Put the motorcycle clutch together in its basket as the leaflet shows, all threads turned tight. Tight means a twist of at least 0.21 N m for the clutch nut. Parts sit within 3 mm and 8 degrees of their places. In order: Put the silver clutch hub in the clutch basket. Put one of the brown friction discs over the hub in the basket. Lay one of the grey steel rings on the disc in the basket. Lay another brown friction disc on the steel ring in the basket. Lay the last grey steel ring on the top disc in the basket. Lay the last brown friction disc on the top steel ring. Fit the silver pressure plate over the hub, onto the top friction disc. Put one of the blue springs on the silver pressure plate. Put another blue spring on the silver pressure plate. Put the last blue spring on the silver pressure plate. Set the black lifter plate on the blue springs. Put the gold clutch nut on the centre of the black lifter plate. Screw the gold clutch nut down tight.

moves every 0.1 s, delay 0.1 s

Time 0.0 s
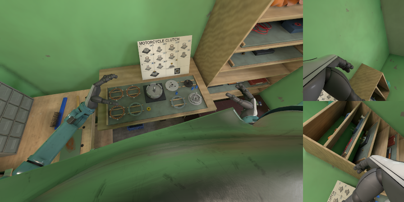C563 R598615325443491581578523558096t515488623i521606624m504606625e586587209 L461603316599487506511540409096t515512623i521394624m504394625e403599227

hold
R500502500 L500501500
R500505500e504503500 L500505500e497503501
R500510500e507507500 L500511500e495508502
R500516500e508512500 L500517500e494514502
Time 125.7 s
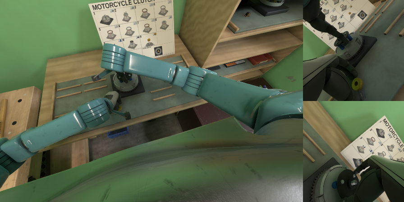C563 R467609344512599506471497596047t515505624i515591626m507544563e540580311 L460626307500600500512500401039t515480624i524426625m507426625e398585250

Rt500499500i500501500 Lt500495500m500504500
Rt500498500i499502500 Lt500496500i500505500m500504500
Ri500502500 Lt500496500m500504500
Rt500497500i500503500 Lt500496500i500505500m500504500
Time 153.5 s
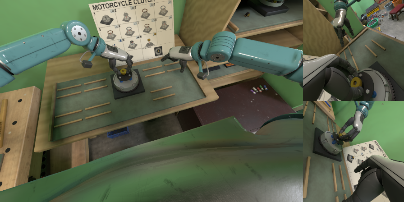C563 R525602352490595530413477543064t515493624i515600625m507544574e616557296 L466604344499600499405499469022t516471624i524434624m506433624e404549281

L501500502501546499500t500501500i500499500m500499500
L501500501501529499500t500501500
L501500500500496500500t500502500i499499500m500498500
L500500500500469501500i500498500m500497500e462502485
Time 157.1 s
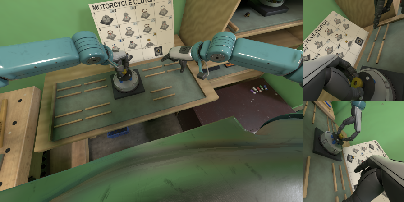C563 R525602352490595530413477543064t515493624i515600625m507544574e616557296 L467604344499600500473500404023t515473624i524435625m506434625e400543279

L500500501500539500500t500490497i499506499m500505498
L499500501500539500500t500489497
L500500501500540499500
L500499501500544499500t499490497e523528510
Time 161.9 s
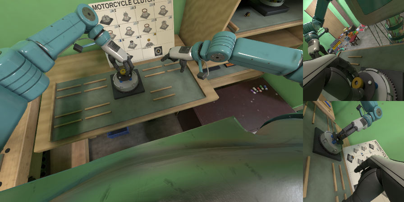C563 R524602352490595530413477543064t515493624i515600625m507544574e615557296 L467604344501600500406501535028t516475625i524433625m506432625e427549289

hold
Lt500502500
L500500500500494500500m500499500
L499500500500478500500
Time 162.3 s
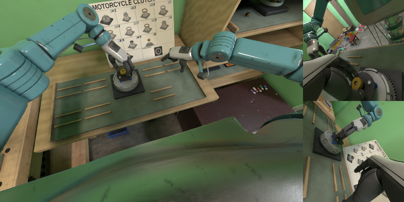C563 R525602352490595530413477543064t515493624i515600625m507544574e616557296 L467604344500600500406500535033t516478625i524429626m506430625e426549289

L499500500500464500500
L499500499500456500500e449503478
L500500499500453500500
L501500500500453499500
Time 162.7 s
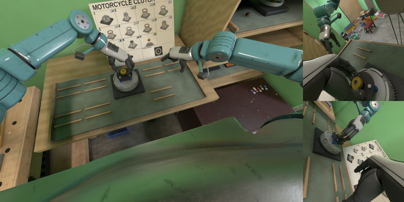C563 R525602352490595530413477543064t515493624i515600625m507544574e616557296 L466604344499600500400499501034t516478625i524429626m506429625e410551283

L501500500501456499500
L501500499500458499500
L501500498500458499500e492507493
L501500499500455499500e501526494
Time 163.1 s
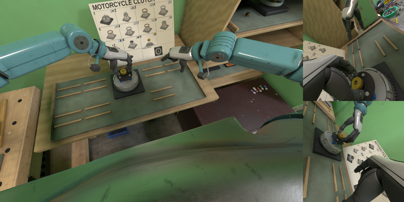C563 R525602352490595530413477543064t515493624i515600625m507544574e616557296 L466604344499600500425499434034t516478625i524429626m506429625e399546278

L499500501500451500500
L499499502501448500500
L500499502501445500500
L501500501500444500500
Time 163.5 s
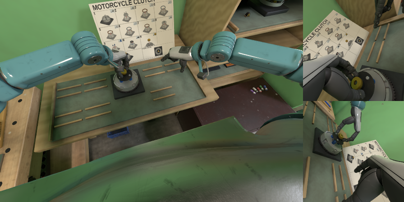C563 R525602352490595530413477543064t515493624i515600625m507544574e616557296 L467604344500600499474499404034t516478625i524429626m506429625e402555278

L500500501500443501500t500495500i500505500m500504500e544504521
L500500500500443501500t500494500m500505500
L500500500500444501500i500506500e551498518
L500501499499444501500t500498500i499501500m501500500e551485517
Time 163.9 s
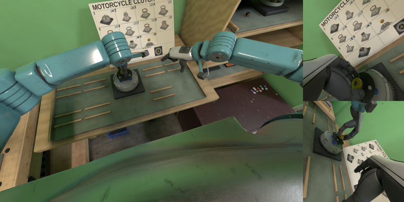C563 R525602351490595530413477543064t515493624i515600625m507544574e616557296 L467604344501600500559500420028t515475625i524432626m506432625e419558285

L500499500499461502500t500493498i499502499m500502499e535472514
L500499500500502501500t501486496i499505498m500505498e497472506
L499500500500537500500t502484495i499508497m500507497e465480497
L498500499500553500500t502484495m500507497
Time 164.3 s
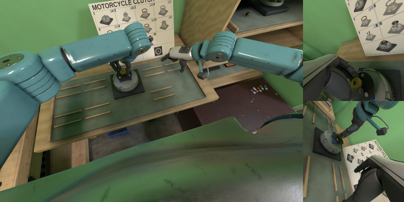C563 R524602352490595530413477543064t515493624i515600625m507544574e615557296 L467604344500600500589500454023t515472624i524434625m506433625e430550290

L499500500500556500500i499507498
L499499501500557500500
L499499500500557500500
L499499500500557500500
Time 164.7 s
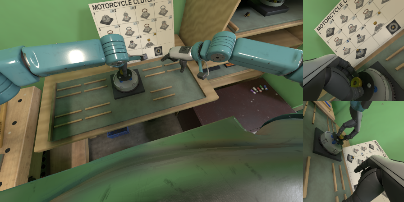C563 R525602352490595530413477543064t515493624i515600625m507544574e616557296 L467604344500600500541500409022t517471624i524435625m506434624e411546285

L499499500500555500500t499484495e472491484
L499499501500549499500
L500499501500544499500
L500499501500541499500
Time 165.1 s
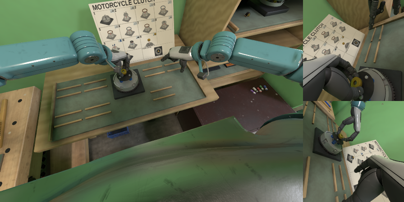C563 R525602352490595530413477543064t515493624i515600625m507544574e616557296 L467604344499600499458499409022t516471624i524434625m506434624e400543278

L500499501501539499500
L500499501501539499500
L500499502501542500500e518522508
L500499502500547500500
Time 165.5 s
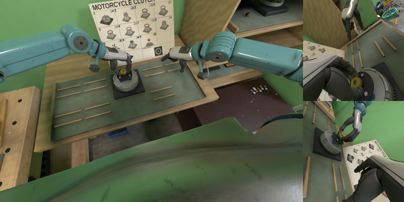C563 R525602352490595530413477543064t515493624i515600625m507544574e616557296 L466604344499600500420499440022t516471624i524434625m506434624e400545279

L501499501500549499500t499491498i499504499m500503499
L501499501500547499500t500499500i500501500m500501500
L501499501500543500500t500501500i500499500m500499500
L501499500500530500500t499501500i500498500m500498500
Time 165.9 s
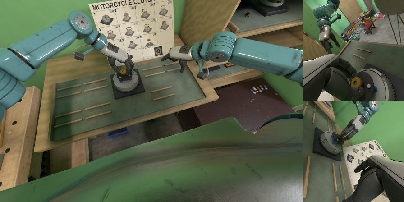C563 R525602352490595530413477543064t515493624i515600625m507544574e616557296 L466604344500600500400500509023t517472624i524434625m506434624e415550286

L501500499500514500500t499502500i500498500m500497500
L500500499i500498500
Lt499501499
hold
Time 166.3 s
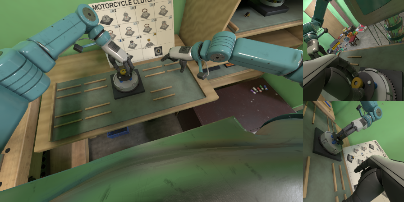C563 R525602352490595530413477543064t515493624i515600625m507544574e616557296 L467604344500600500407500536028t517475624i524431625m506431624e427549290

L500500500500493501500
L500501500500478501500
L499501500500464500500t500499500e450505482
L499500499500456499500t500500501
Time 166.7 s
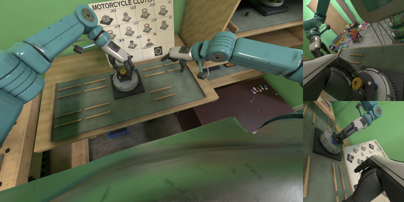C563 R525602352490595530413477543064t515493624i515600625m507544574e616557296 L467604344499600500403499523030t516476623i524431625m506431625e421550288

L500499500501452499500t499501501i500499500m500499500
L501499500501453499500
L501499499500457499500t499502500i500498500e476484488
L500500499500460499500m500499501
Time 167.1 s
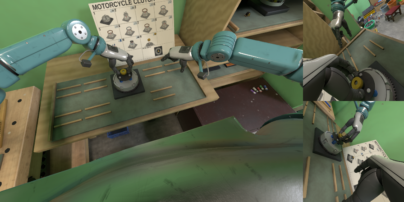C563 R525602351490595530413477543064t515493624i515600625m507544574e616557296 L466604344499600500409499459031t516476624i524430625m506430625e402549279

L500500499500461499500e493493496
L501500500500461499500
L500500501500458500500
L500500501500453500500
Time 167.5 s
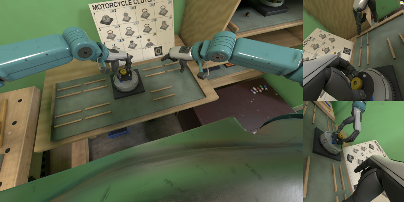C563 R525602352490595530413477543064t515493624i515600625m507544574e616557296 L467604344499600500439500421034t515478624i524429625m506429625e399545277

L501500501501449500500
L500499501501447500500e530507517
L500499501500446500500
L500500501500446500500
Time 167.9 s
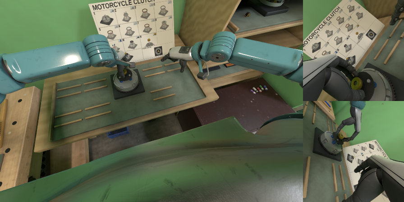C563 R525602352490595530413477543064t515493624i515600625m507544574e616557296 L467604344500600500512500401034t515478624i524429625m506429625e407548282

L500500500500454501500
L500500499500474501500e524502508
hold
hold
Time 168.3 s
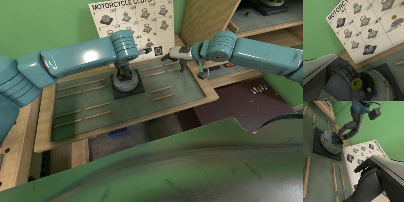C563 R525602351490595530413477543064t515493624i515600625m507544574e616557296 L467604344500600500565500424034t515478624i524429625m506429625e421551287

Lt500496500i500503500m500505500
Lt500495500i500504500
Lm500506500
Lt500496500i500504500m500506500
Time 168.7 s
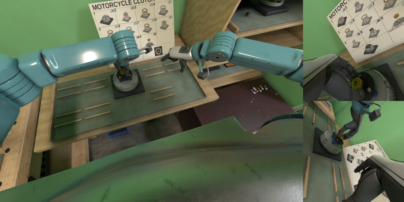C563 R525602352490595530413477543064t515493624i515600625m507544574e616557296 L467604344500600500567501426029t515475624i524431625m506432626e421551287

Lt500501500i500504500m500501499
Li500504500m500500499
Li500502500
Lt501488497i499503499m500507498
Lt502477493i498509497m500512496
Lt502476493i498510497m499513496
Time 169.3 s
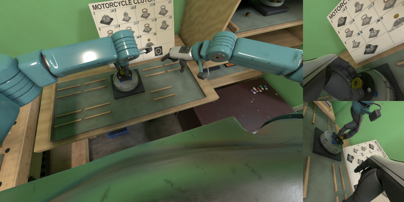C563 R525602352490595530413477543064t515493624i515600625m507544574e616557296 L467604344500600500567501426024t516474624i524435625m506435625e421551287

L500500500500505500500
L500500500500520500500
L500500500500532500500m500512495
L499500500500538500500t500479493e468493488
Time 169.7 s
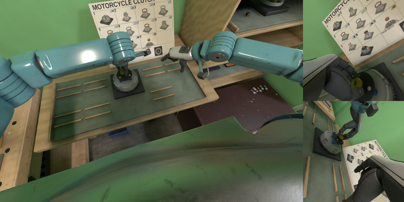C563 R525602352490595530413477543064t515493624i515600625m507544574e616557296 L467604344499600500552501415022t517472624i523435625m505436625e418550287

L500500500500539500500
L500500500499539500500t498477492i499511496
L500500500499539499500t498475492i499512496m500512495e475492487
L501500500500539499500
